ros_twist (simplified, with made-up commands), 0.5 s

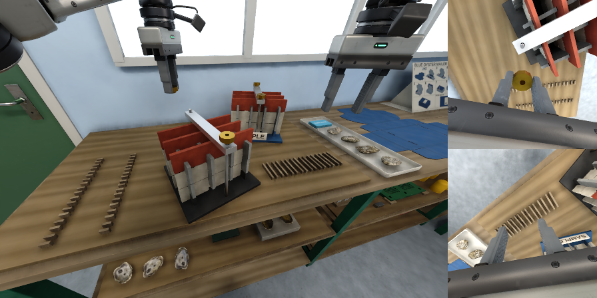R 476 -182 1104, 0 0 -100, -1 100 0, 50. L 520 223 1119, -1 1 -100, -100 -4 1, 31. Base. Head 10 36. Camera 127 14 1215, 80 14 -58, 17 -99 0

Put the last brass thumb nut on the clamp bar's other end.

right_twist: {linear: {x: 0.000, y: 0.000, z: 0.000}, angular: {x: 0.00, y: 0.00, z: 0.00}}
right_gripper: {position: 0.050}
left_twist: {linear: {x: 0.020, y: -0.074, z: -0.076}, angular: {x: -0.01, y: 0.01, z: 0.29}}
left_gripper: {position: 0.000}
cmd_vel: {linear: {x: 0.000, y: 0.000}, angular: {z: 0.000}}
head: {pan: 0.00, tilt: 0.00}
